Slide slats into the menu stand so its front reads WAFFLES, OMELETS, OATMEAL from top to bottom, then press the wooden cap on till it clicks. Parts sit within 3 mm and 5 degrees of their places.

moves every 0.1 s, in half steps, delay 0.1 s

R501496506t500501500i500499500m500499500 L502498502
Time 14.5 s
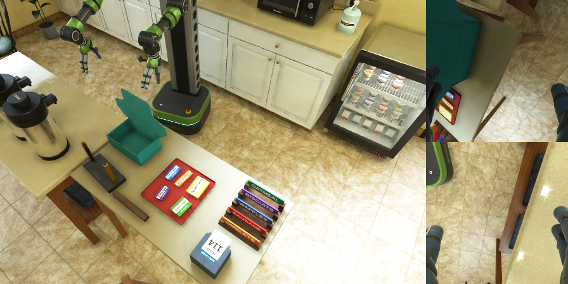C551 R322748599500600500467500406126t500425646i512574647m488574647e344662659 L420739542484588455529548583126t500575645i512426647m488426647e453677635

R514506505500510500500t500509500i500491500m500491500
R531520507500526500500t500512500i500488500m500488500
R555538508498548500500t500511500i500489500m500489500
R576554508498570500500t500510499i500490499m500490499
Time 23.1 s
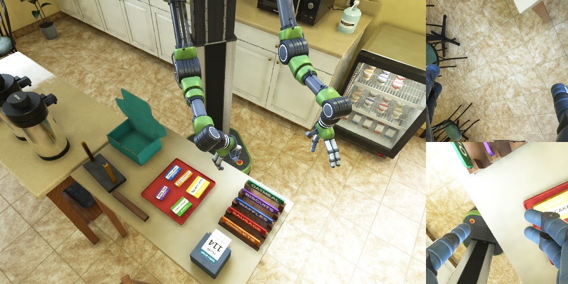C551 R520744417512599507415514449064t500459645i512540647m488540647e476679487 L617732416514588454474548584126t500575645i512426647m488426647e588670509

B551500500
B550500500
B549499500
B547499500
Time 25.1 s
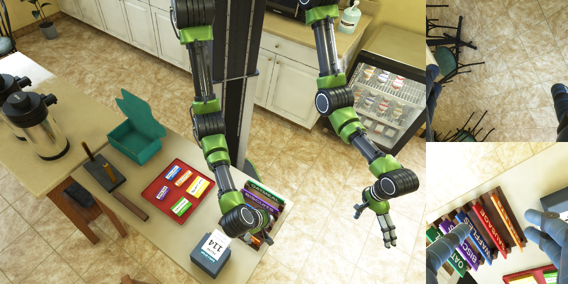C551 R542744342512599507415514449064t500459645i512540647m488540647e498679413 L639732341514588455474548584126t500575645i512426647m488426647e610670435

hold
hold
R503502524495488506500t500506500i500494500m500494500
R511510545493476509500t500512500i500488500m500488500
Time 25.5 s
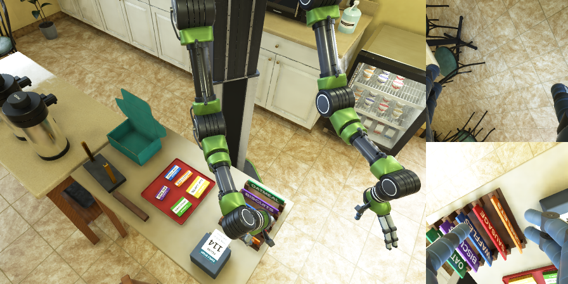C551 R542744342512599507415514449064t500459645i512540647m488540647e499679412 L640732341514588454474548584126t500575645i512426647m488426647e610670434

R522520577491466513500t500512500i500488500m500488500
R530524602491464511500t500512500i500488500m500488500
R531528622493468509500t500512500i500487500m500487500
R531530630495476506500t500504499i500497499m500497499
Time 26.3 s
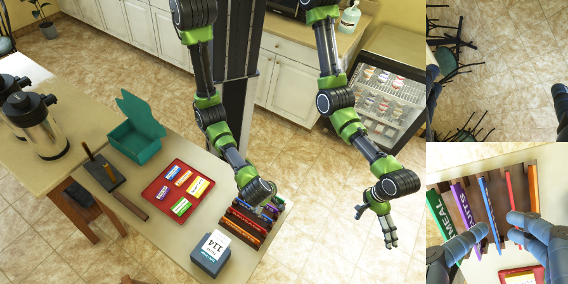C551 R550751372502600502432502427018t500483643i512518645m488518645e499690436 L640732341514588454474548584126t500575645i512426647m488426647e610670434

R529534626498486502500t500506498i500494498m500494498
R528534620498488502500t500514494i500488496m500488496
R522532597498490500500t500496501i500502501m500502501
R515528572500492500500
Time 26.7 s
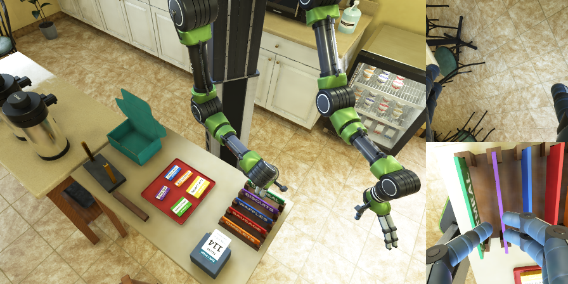C551 R555757392500600500438500422006t500489642i512512644m488512644e495693449 L640732341514588454474548584126t500575645i512426647m488426647e610669434

R508518543t500488505
R504510521500498500500
hold
hold
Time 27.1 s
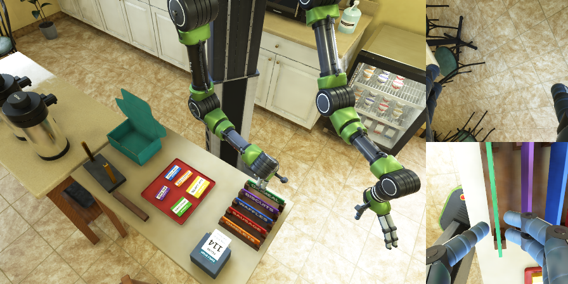C551 R558761401500600500441500419018t500482645i512517646m488517646e493694454 L640732341514588454474548584126t500575645i512426647m488426647e610669434

hold
hold
R498520502
R498540502
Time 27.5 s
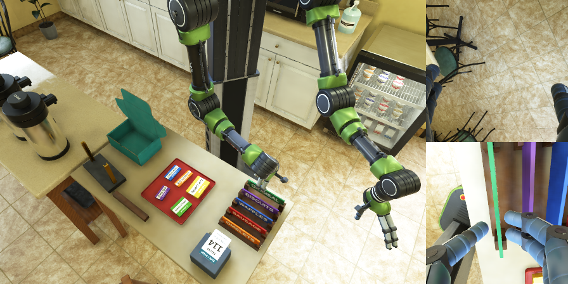C551 R558761401500600500441500419019t500481645i512517646m488517646e493694454 L640732341514588454474548584126t500575645i512426647m488426647e610669434

R498554502
R498552502
R498538502
hold
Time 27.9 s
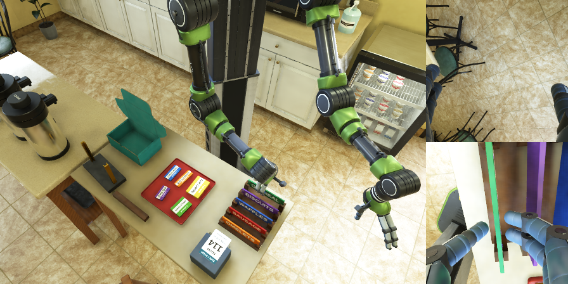C551 R558769401500600500441500419019t500481645i512517646m488517646e494694453 L640732341514588454474548584126t500575645i512426647m488426647e610669434

hold
hold
hold
Rt500504500i500497500m500497500
Rt500505500i500496500m500496500
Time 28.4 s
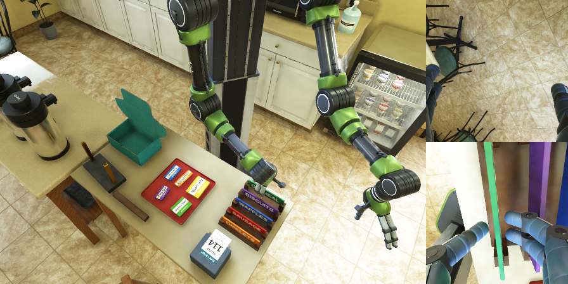C551 R558771401500600500441500419019t500481645i512517646m488517646e494693452 L640732341514588454474548584126t500575645i512426647m488426647e610669434

Rt500505500
Rt500505500i500496500m500496500
Rt500505500i500496500m500496500
Rt500505500i500496500m500496500
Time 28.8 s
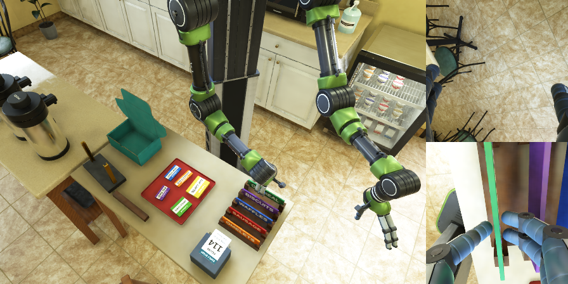C551 R558771401500600500441500419010t500486645i512513646m488513646e494693452 L640732341514588454474548584126t500575645i512426647m488426647e610669434

Rt500505500i500496500m500496500
Rt500501500i500496500m500496500
Rt500505498i500497499m500497499
Rt500514492i500490495m500490495
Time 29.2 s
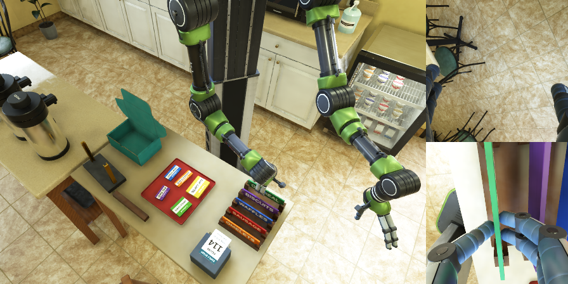C551 R558771401500600500441500419003t500490646i512510647m488510647e494693452 L640732341514588454474548584126t500575645i512426647m488426647e610669434

Rt500523487i500484492m500484492
Rt500524486i500482491m500482491
R500494502
R500476502t500522487
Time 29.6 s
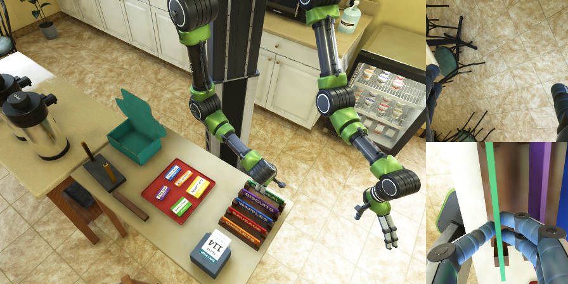C551 R558771401500600500441500419000t500492644i512509646m488509646e494694452 L640732341514588454474548584126t500575645i512426647m488426647e610669434

R494454501
R474436497500508500500
R449430491500518500500
R415430483500530500500
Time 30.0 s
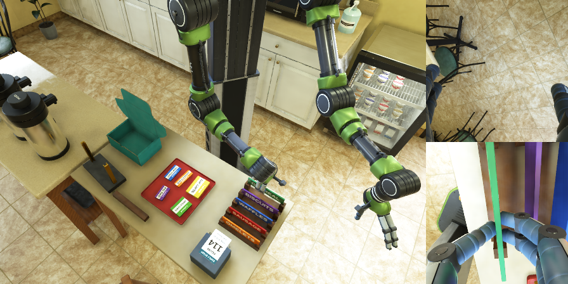C551 R557765401500600500440500420000t500493644i512509646m488510646e492694454 L640732340514588454474548584126t500575645i512426647m488426647e610669434

R386436478500538500500
R368444474500544502500
R358452473498548502500
R356458473498550502500
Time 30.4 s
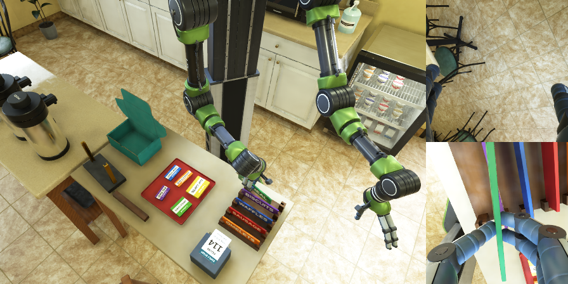C551 R541755398500600500426500433000t500493644i512509646m488510646e486694462 L640732341514588454474548584126t500575645i512426647m488426647e610669434

R354462473498552504500t500521488i500481491
R352464474500554504500
R352466476500556504500
R349468482500558504500
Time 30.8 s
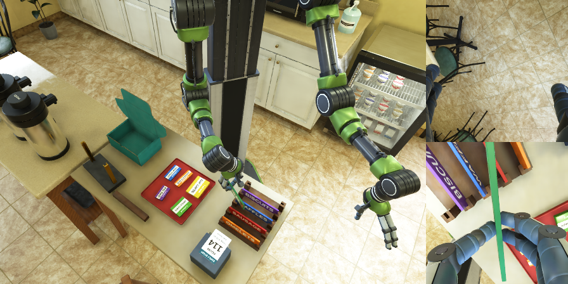C551 R517748393500600499410499456000t500493644i512509646m488509646e484694471 L639732341514588454474548584126t500575645i512426647m488426647e610669434

R349468484498562504500
R348470490498566504500
R348470496498570504500
R347472502499572506500
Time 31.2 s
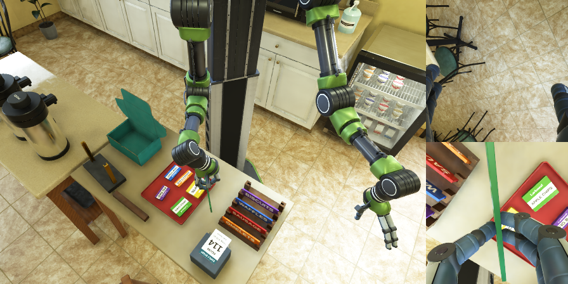C551 R493743390499600499401499488000t500493644i512509646m488509646e488693475 L640732340514588454474548584126t500575645i512426647m488426647e610669434

R346472508499576506500
R346474514501580506500
R347476518499584506500t500521489m500481491
R348478526499586506500
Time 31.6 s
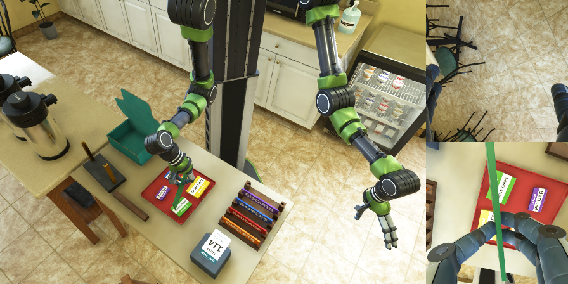C551 R469739391497600500404497530000t500493644i512509646m488510646e492693474 L639732341514588454474548584126t500575645i512426647m488426647e610669434

R348480532499588506500
R349482539502588504500
R351484545501588506500
R352488551501588506500
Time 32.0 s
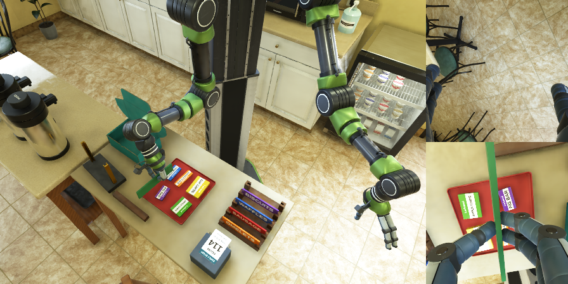C551 R445736396496600502429496570000t500492644i512509646m488509646e493694469 L639732341514588454474548584126t500575645i512426647m488426647e610669434

R353490557501588506500
R355492561501588506500
R356494565501586508500
R360496570501586508500
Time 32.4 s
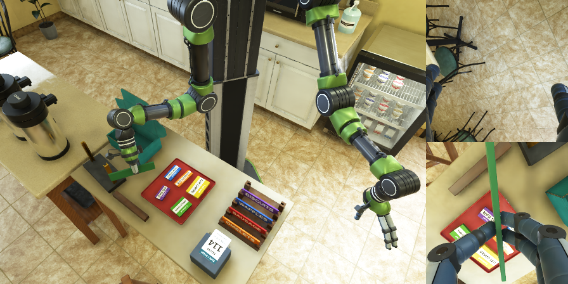C551 R421734405496600505471494595000t500492644i512509646m488509646e490694464 L639732340514588454474548584126t500575645i512426647m488426647e610669434

R360496572501584508500
R362498574503584506500
R362500574503584506500
R366502574505582507500
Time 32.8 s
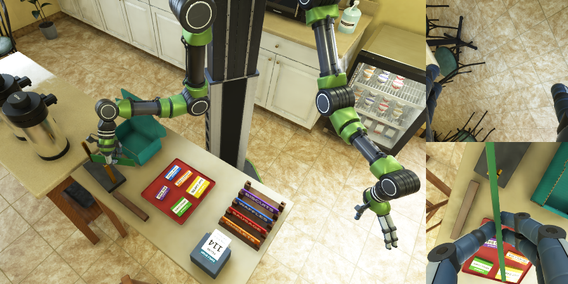C551 R399734416496600508517493598000t500492644i512509646m488509646e483694461 L639732341514588454474548584126t500575645i512426647m488426647e610669434

R372504571505578507500
R391508559503566506500
R417510544504550504500
R449508527502530504500
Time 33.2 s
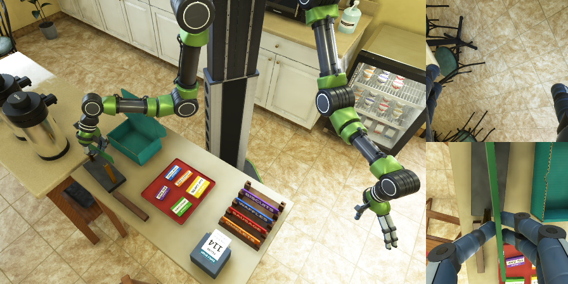C551 R379734427498599512557491582000t500492644i512509646m488509646e472693458 L639732340514588454474548584126t500575645i512426647m488426647e610669434

hold
hold
hold
Rt500520489i500481490m500481490
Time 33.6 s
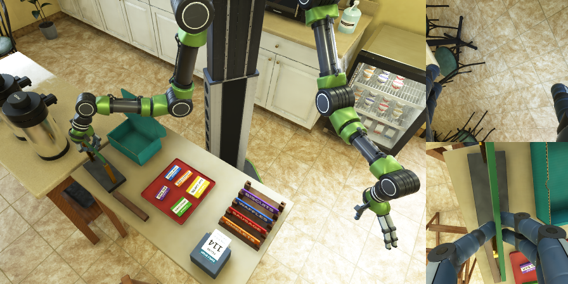C551 R373736430499599513567492573000t500492644i512509646m488509646e468692457 L639732340514588454474548584126t500575645i512426647m488426647e610669434

hold
hold
hold
R504500502
hold
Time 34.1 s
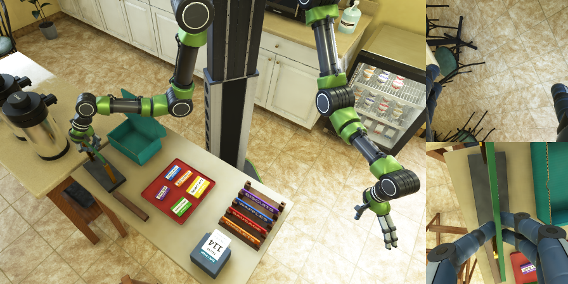C551 R373736430498599513567492573000t500492644i512509646m488509646e468693457 L639732340514588454474548584126t500575645i512426647m488426647e610669434

hold
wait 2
R498496504
R494496503500500498500
R494504503
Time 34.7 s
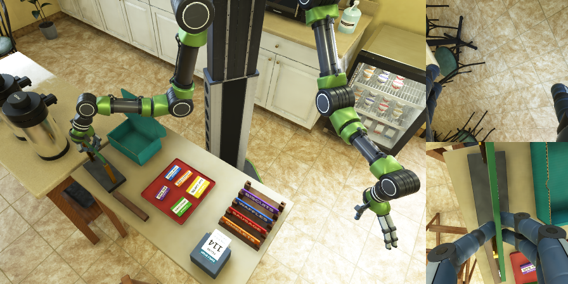C551 R373736430498599513567492573000t500492644i512509646m488509646e468693457 L639732340514588454474548584126t500575645i512426647m488426647e610669434

R498514502
R500524502
R502526502
R504524500496500498500
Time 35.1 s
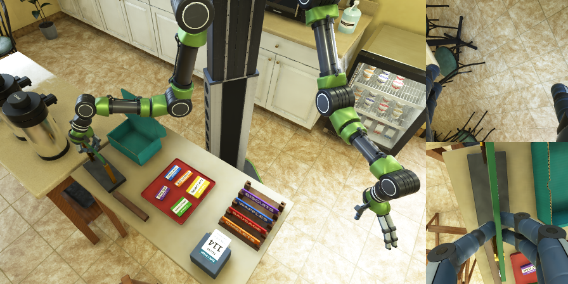C551 R372738430499599513567491573000t500492644i512509646m488509646e467692457 L639732340514588454474548584126t500575645i512426647m488426647e610669434

R504518498494500495500
R502518502491500493500
R497518506491500491500
R497514506493500493500
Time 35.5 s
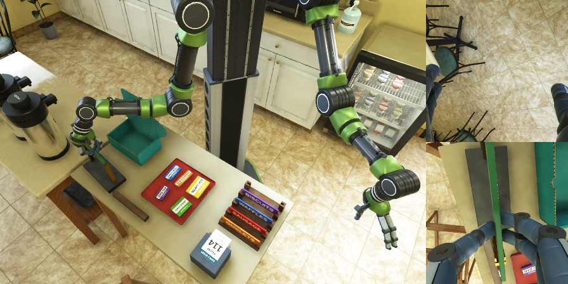C551 R373742430501599511567491574000t500492644i512509646m488509646e467692457 L639732340514588454474548584126t500575645i512426647m488426647e610669434

R500508504494500495500
hold
Rt500519490i500480490
hold
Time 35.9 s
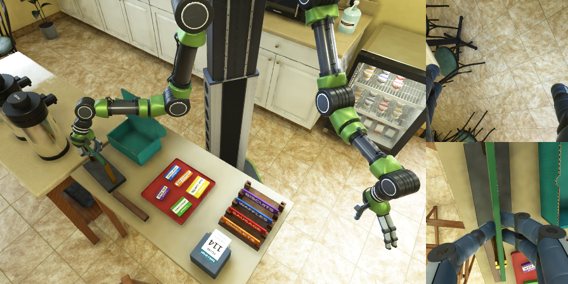C551 R372744430505600507567492574000t500492644i512509646m488509646e466692458 L639732340514588454474548584126t500575645i512426647m488426647e610669434

hold
R502522504
R500548504
R500572504
R500584502
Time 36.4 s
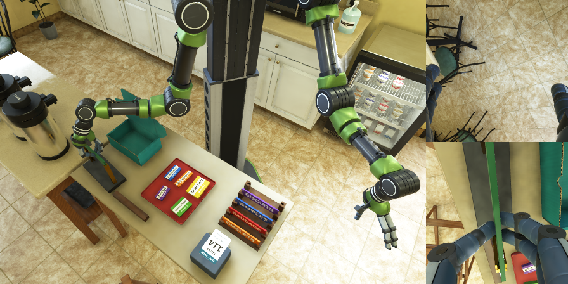C551 R372747430505600507567492574000t500492644i512509646m488509646e466692458 L639732340514588454474548584126t500575645i512426647m488426647e610669434

R502592504500500500500
R502594504
R502592504
R500584504
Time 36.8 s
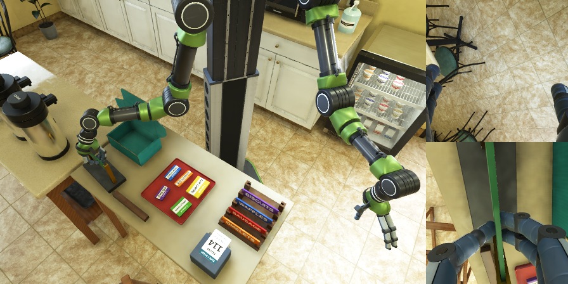C551 R372761430505600507567491574000t500492644i512509646m488509646e464692457 L639732340514588454474548584126t500575645i512426647m488426647e610669434

R502568502
R502550504
R502528504
R502512504498500500500
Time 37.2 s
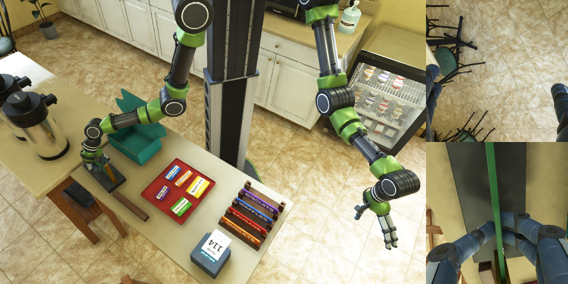C551 R372774431505600507567491574000t500492644i512509646m488509646e461691457 L639732340514588454474548584126t500575645i512426647m488426647e610669434

hold
hold
hold
Rt500515493i500485492m500485493
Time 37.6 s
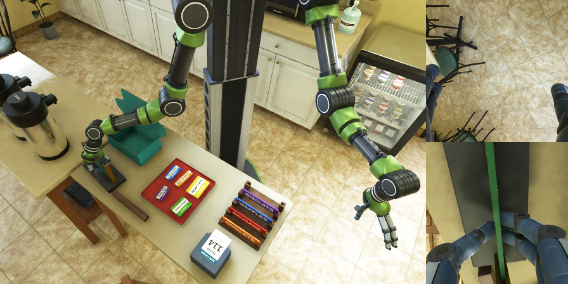C551 R372775431506600506567491574001t500491645i512509646m488509646e461691457 L639732340514588454474548584126t500575645i512426647m488426647e610669434

R500498502t500505498i500495498m500495498
R500496502t500499500i500501500m500501500
R500494502t500498500i500502500m500502500
R500492502t500497500i500503500m500503500
R502490502t500496500i500504500m500504500
R502476502t500493500i500506500m500506500
R502454502
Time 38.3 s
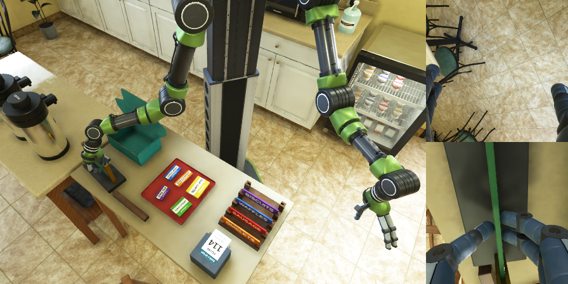C551 R372775431505600507567492574007t500488645i512512646m488512646e461691457 L639732340514588454474548584126t500575645i512426647m488426647e610669434

R506422501500498500500
R512394499500492500500
R527374495500482500500
R541368488500470500500
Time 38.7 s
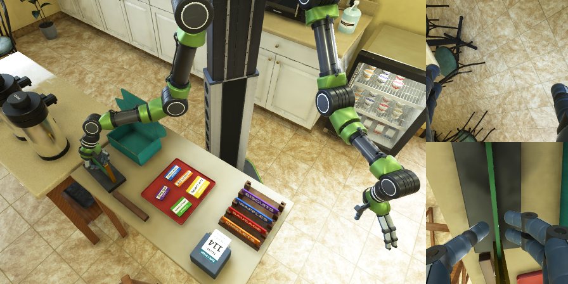C551 R372764430505600507566492575018t500482645i512517646m488517646e464692458 L639732340514588454474548584126t500575645i512426647m488426647e610669434

R564376481498452500500
R585390473498436500500
R606418463498424500500
R622446452496416500500
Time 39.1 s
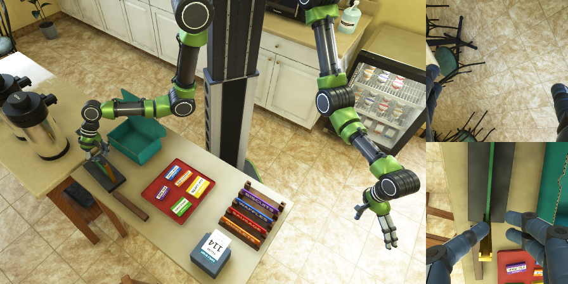C551 R381744427503600507548493588018t500482645i512517646m488517646e472693459 L639732340514588454474548584126t500575645i512426647m488426647e610669434

R630476445496412498500
R635498442494412497500
R635514440494414497500
R633526440494416495500
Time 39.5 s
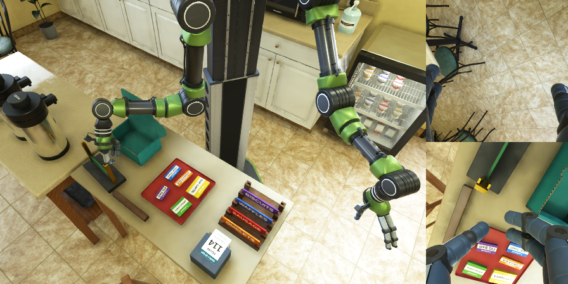C551 R401738419499600506503494600018t500482645i512517646m488517646e482694461 L639732340514588454474548584126t500575645i512426647m488426647e610669434

R633534440494418495500
R631538437492420495500
R633540440494422495500
R633540440495422493500
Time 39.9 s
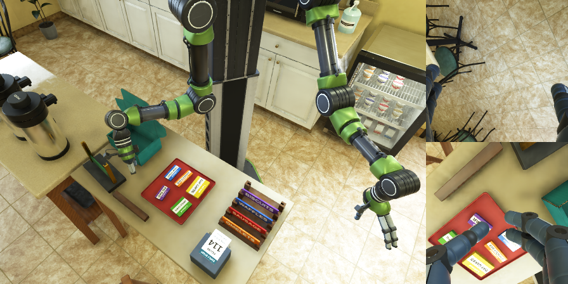C551 R422743408498600503458496591018t500482645i512517646m488517646e490694464 L639732340514588454474548584126t500575645i512426647m488426647e610669434

R633538440495424493500
R633536442495424493500
R635536442497424494500
R635534442497424494500
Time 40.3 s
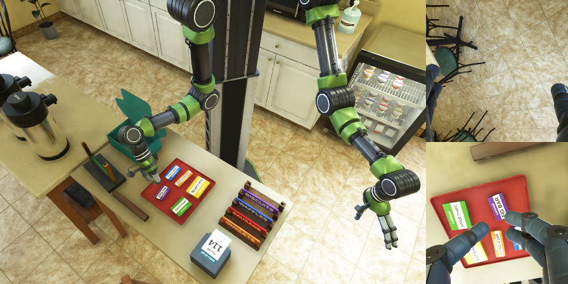C551 R442749398499600501424499566018t500482645i512517646m488517646e492694468 L639732341514588454474548584126t500575645i512426647m488426647e610669434

R637534442499424494500
R637532444499424494500
R637532444498424496500
R637530444498424496500
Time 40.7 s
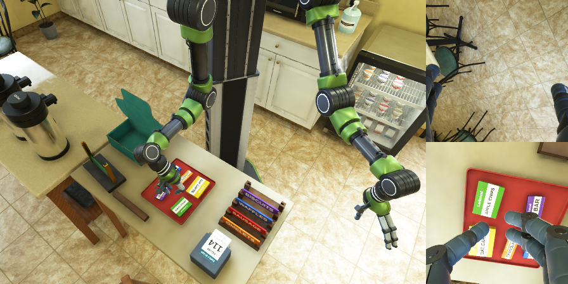C551 R464754388501600501404501529018t500482645i512517646m488517646e489694468 L639732341514588454474548584126t500575645i512426647m488426647e610669434

R638528446499424494500
R639526444499424494500
R640526446499424494500
R640528446501426494500
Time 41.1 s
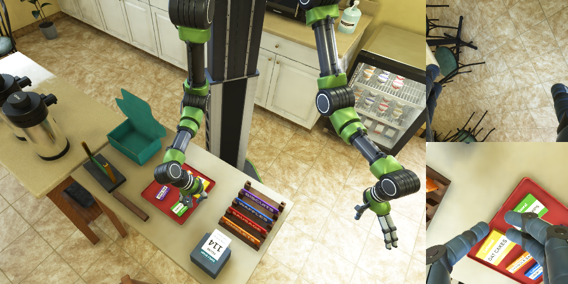C551 R485759378502600501401503487018t500482645i512517646m488517646e485694460 L639732340514588454474548584126t500575645i512426647m488426647e610669434

R640528446501426494500
R638528446500426496500
R636528448500426496500
R628526451500432496500
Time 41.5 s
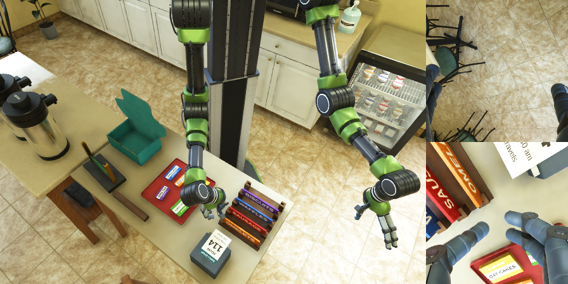C551 R507763369503600503414504448018t500482645i512517646m488517646e487693444 L639732340514588454474548584126t500575645i512426647m488426647e610669434

R607524459500444496500
R579520472500458496500
R548514485500474498500
hold
